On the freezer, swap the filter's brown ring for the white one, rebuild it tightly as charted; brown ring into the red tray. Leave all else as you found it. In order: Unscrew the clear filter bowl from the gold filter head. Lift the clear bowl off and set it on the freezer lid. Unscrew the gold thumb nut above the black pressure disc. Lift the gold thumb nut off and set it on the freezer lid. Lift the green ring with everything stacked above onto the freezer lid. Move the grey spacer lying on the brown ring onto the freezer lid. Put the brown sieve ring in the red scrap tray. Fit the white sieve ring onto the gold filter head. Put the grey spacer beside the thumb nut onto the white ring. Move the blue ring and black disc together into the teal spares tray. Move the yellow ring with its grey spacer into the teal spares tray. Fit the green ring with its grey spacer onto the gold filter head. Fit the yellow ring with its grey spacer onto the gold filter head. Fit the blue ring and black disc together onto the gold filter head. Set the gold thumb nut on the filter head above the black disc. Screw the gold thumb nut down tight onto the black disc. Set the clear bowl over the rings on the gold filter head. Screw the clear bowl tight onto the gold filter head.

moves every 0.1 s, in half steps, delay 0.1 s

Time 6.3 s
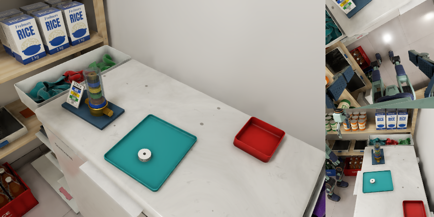C541 R393583370500600500561500421138e326478324

hold
B501499500
B502497501
B504494502
B506491503
B508488503
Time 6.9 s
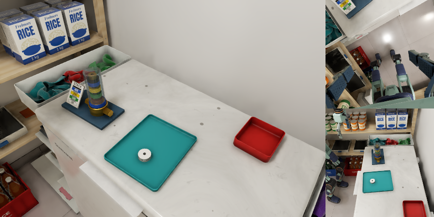C541 R394583370500600500561500421138e328478323

B509485504
B511482505
B513479506
B515476507
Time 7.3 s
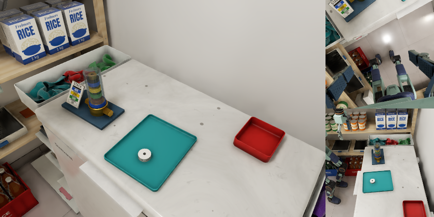C541 R400583368500600500562500422138e334478321

B517474507
B518472508
B519470508
B520468509
